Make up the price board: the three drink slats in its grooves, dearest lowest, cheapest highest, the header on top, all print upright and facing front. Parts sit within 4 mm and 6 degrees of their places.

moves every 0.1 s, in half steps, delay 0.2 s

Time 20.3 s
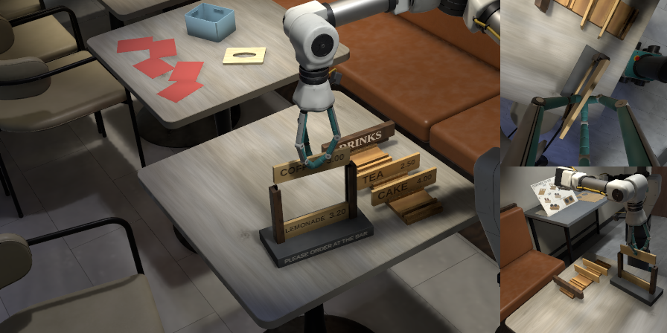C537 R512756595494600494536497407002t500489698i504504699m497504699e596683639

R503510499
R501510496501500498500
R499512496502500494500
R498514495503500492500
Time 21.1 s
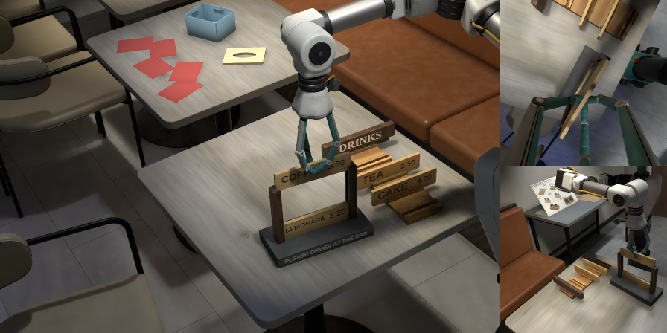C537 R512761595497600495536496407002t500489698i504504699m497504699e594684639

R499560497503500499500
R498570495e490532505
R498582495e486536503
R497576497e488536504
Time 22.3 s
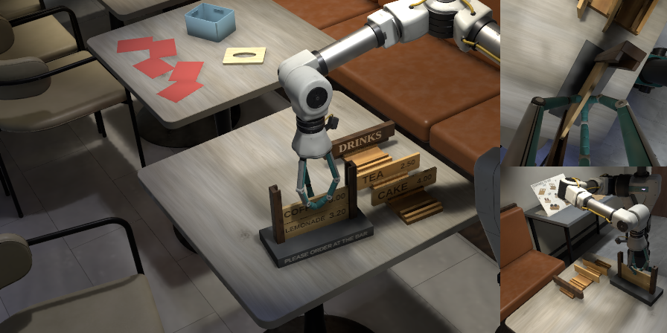C537 R512785595500600496536497407001t500489698i504504699m497504699e589695639

hold
Rt500520493i476485487m525484487
R499496497t500507498i491495497m509494497
Rt500499500i501500500m499500500
Rt500499500i501500500m499500500
Rt500499499i501500499m499500499
Rt500499499i501500499m499500499
Rt500495500i506503500m494503500
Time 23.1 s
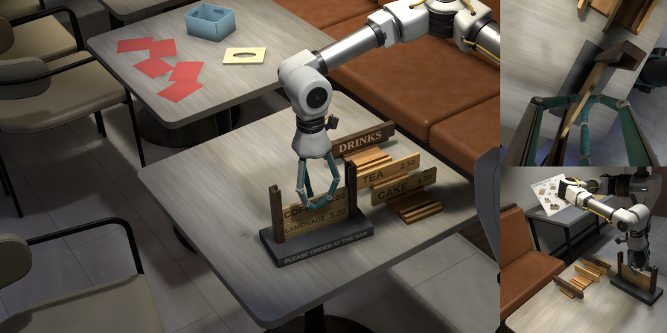C537 R512785595500600496536497407006t500487699i506505700m495506700e589695639

Rt500486501i513506500m486507500
Rt500485501i515507500m484507500
R501494498t500492501i510505500
R501482498t500500501
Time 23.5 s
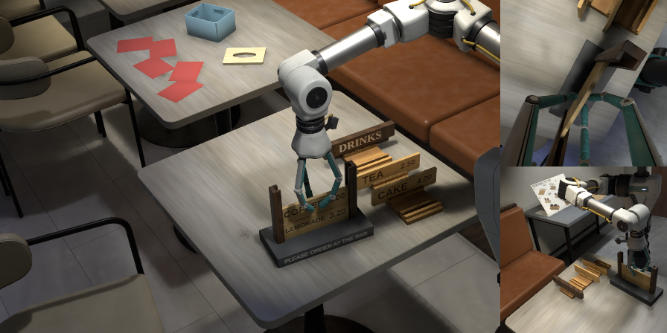C537 R512784595500600496536497407027t500476699i515510699m485510699e589695639

R503462499
R506430502t500502500
R516404510
R534388529
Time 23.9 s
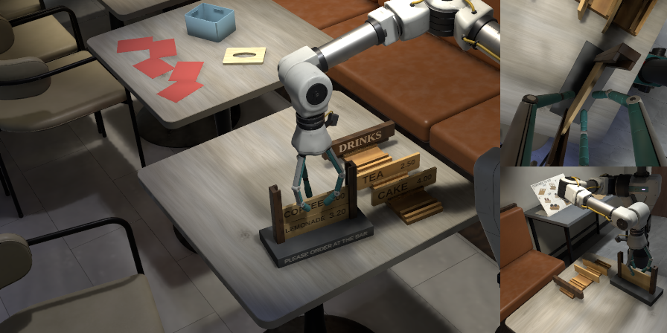C537 R512781595499600496536497407040t500473700i522513699m478513699e589694639

R556390550
R579408571501498498500
R595432585501496498500
R604458595503496499500e624490546
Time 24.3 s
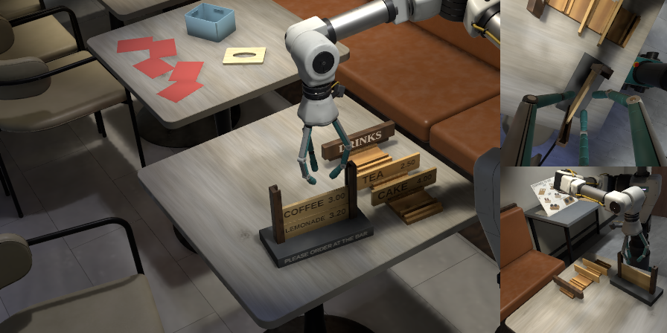C537 R517765600499600497536497407039t500474700i522513699m477513699e596686641

R609480599503496499500e627502543
R611502599e628514540
R609522599503496499500e628524535
R604544595
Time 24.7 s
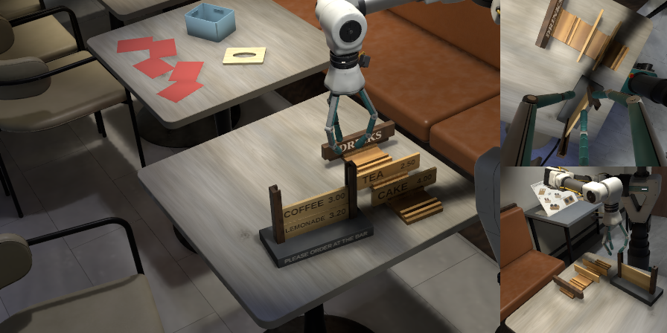C537 R534759616499600497538498407039t500474700i522513699m477513699e615684648

R600564589503496499500
R589584579
R578602568503496497500
R558614551
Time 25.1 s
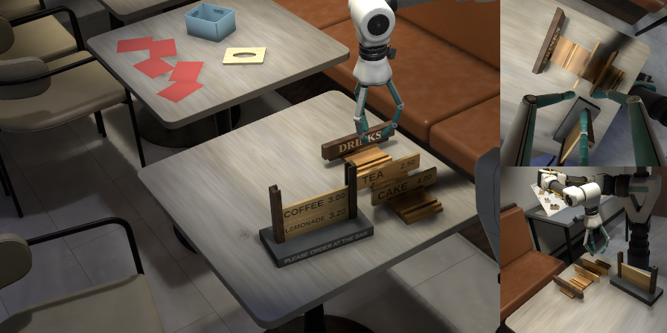C537 R550766631499600498539499408039t500474700i522513699m477513699e635688653

R543616535e541550510
R525598520503498499500e521542507
R512570508
R506540502
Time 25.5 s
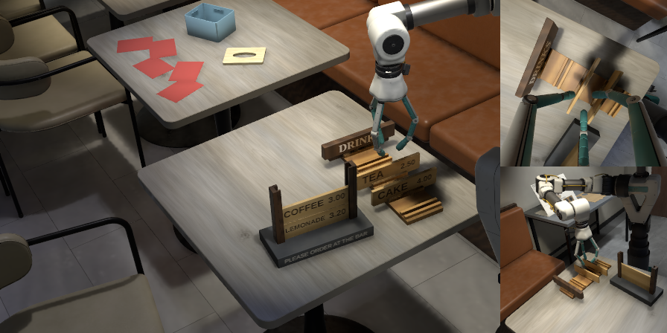C537 R559783640500600499541499409039t500474700i522513699m477513699e645697656

R501518498502500501500
hold
hold
hold
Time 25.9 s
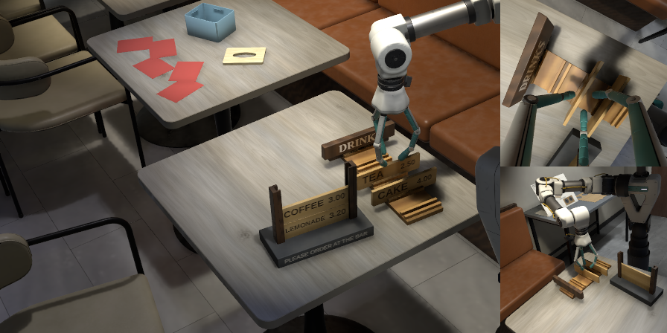C537 R560791641500600500541500409039t500474700i522513699m477513699e646701657

R499506497t500504500i497498500m503498500
R499516497t500505500
R499534497t500505500i496497500m503498500
R499546497t500505500i497498500m504498500
R499546497t500505500i496498500m503498500
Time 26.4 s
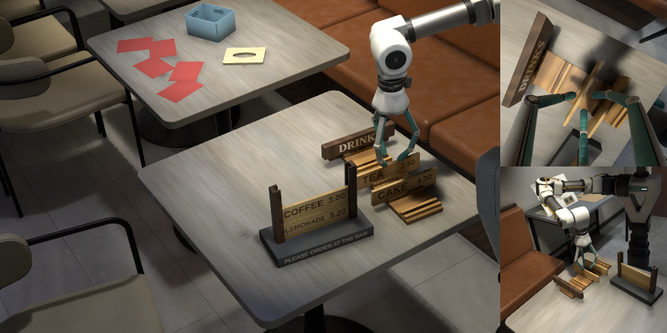C537 R560792641500600500541500409034t500477700i520512699m480512699e646701657

R499536497t500505500i496498500m503498500
R499520497t500505500i496498500m503498500
R501510498t500505500i497498500m503498500
R501502498t500505500i497498500m503498500
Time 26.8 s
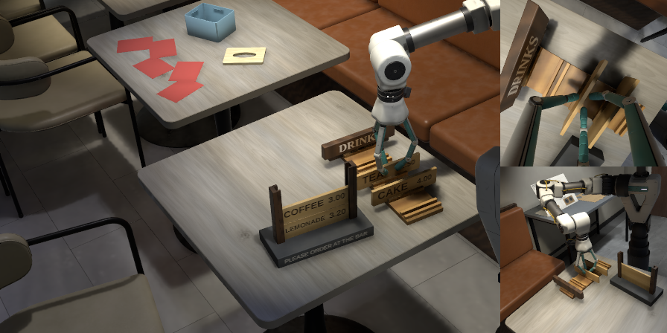C537 R560799641500600500541500409023t500484700i515509699m483510699e645704657

Rt500505500i497498501m503498501
Rt500500499i497498500m503498500
Rt500500499i501500500m504497500
Rm505497500
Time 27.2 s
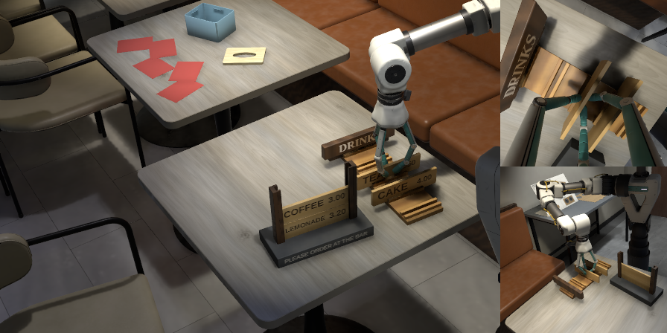C537 R560800641500600500541500409014t500489700i512507700m487508699e645705657

Rt500500501
Rm505497500
Rm506496499
Rt500501499m506496499
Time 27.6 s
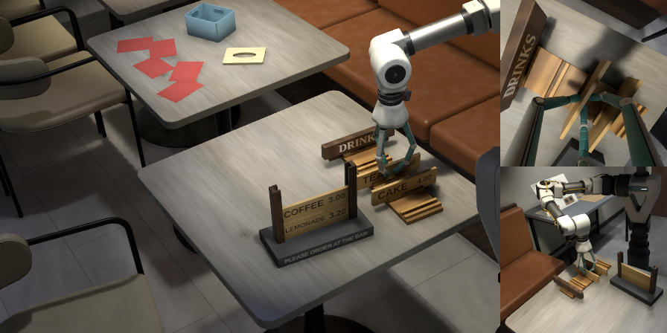C537 R560800641500600500541500409013t500487700i513507700m491506700e645705657

Rt500509497i493496497m507495496
Rt500519493i480488492m518488490
Rt500527488i470483485m529481482
R499494497t500529487i472483485m530479481
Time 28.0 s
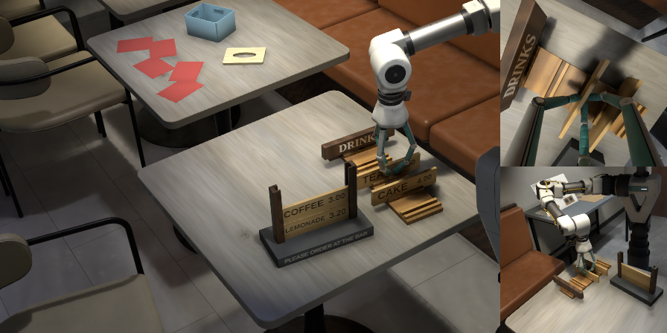C537 R560800641500600500541500409009t500487700i511507699m496505700e645705657

R499482496i474483486
R499464496t500527489i473482485
R493432489m529478482
R483402481e494456494
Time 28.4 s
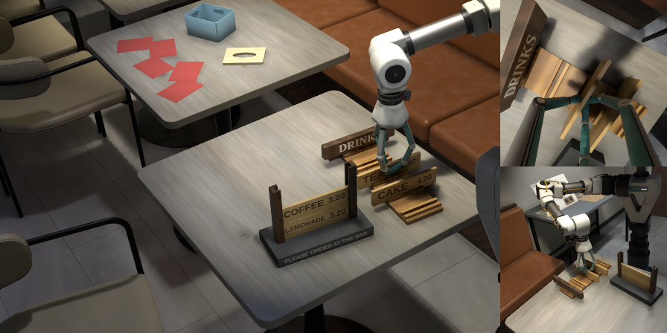C537 R560800641500600500541500409002t500490699i506505697m498505698e645705657

R466384464499500502500e476448491
R448378449e461444490
R434386434499502502500e441444487
R423396424499502502500
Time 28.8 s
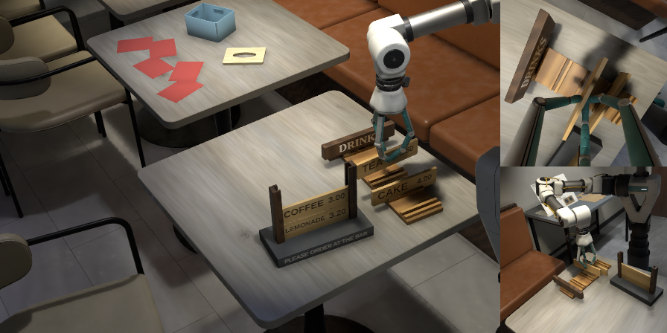C537 R558787639500600500541500409002t500490699i506505697m499505698e644699656

R414408414499504504500
R410416408
R405426404499504504500
R401432403497504503500m527477482
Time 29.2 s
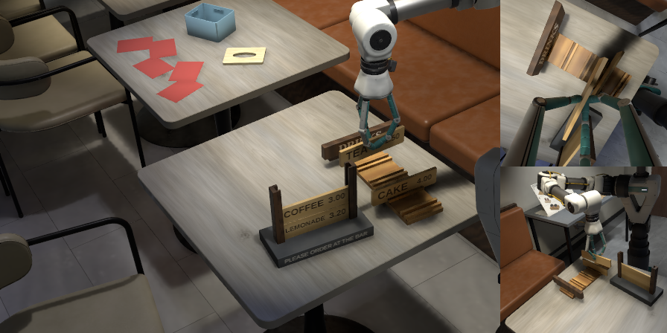C537 R547771628498600500540501408002t500490699i506505697m499505698e633690654

R400440400499504504500
R400446398499504504500e395468454
R400454398499502504500e399468449
R405462404499502504500
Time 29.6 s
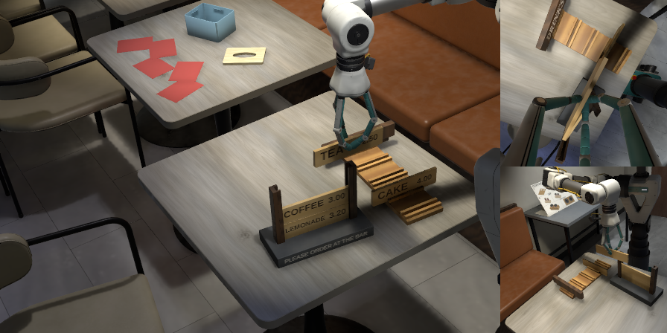C537 R531760614497600499538500407002t500490699i506505697m499505698e616684649

R422476421499502504500
R444488444
R467494467
hold
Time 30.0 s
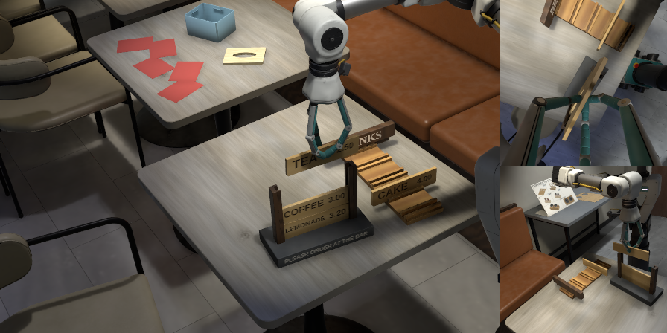C537 R516754599495600498537500407002t500490699i506505697m499505698e599679640

R496498492499500502500
R499498496
hold
hold
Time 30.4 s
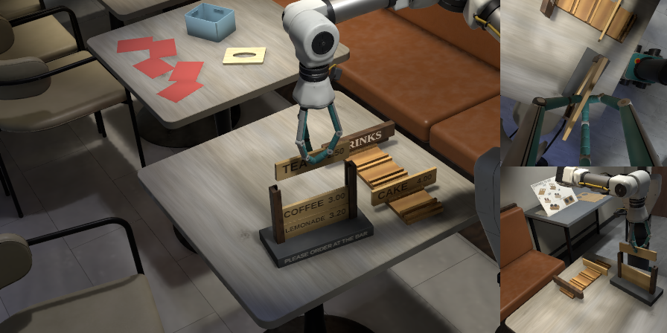C537 R512753595494600498536500407002t500490699i506505697m499505698e595679638

R499504497498508499500t500527488m526476482
R496512499498514499500
R496516499498514499500
R496516499
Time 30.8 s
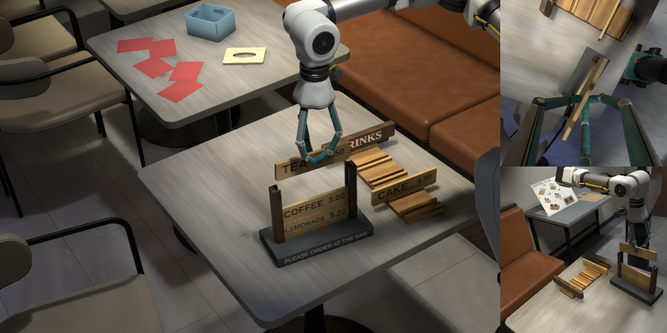C537 R512754595494600497535500406002t500490699i506505697m499505698e596679638

R499514497500506500500
R501514496
R501512496
R503510499
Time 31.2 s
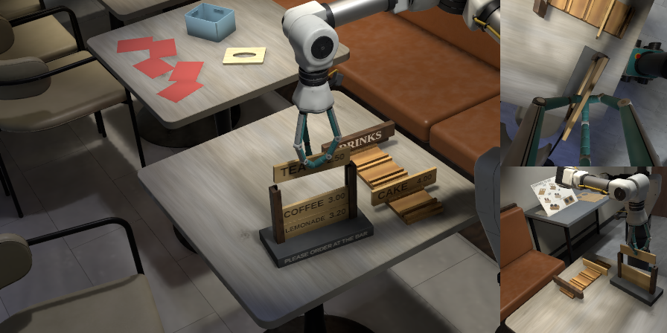C537 R512756595494600497530499404002t500490699i506505697m499505698e595680638

R503508499
R503508499
R501510496501500498500
R499512496501500496500
